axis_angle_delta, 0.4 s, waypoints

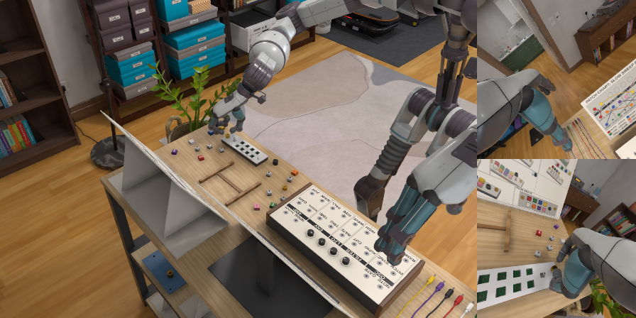R 626 -361 39, 0 0 -100, 91 -42 0, 8, tips 24 38 133, 26 78 136, 9 55 92. L 771 488 483, 0 0 -100, -100 0 0, 119, tips 22 14 152, 30 -130 154, 6 -130 154. Base. Camera 1186 669 936, -38 -65 -66, -86 52 -1

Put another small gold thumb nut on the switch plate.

right position: -0.3 6.6 2.7; rotation: 0.00 0.00 1.00 20.3; gripper: 0.8; thumb: 0.0 0.0 0.0; index: 0.0 0.0 0.0; middle: 0.0 0.0 -0.1
left position: 0.0 0.0 0.0
base: 0.0 0.0 0.0
